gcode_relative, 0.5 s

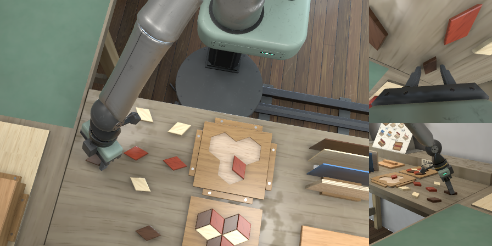R 552 -300 23, 30 -25 -92, 64 77 0, 50. Camera 700 -30 990, -28 -6 -96, -19 98 0

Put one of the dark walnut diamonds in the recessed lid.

G91 G1 X-0.1 Y-0.2 Z9.9 A0.0 B0.0 C0.5 S21.6
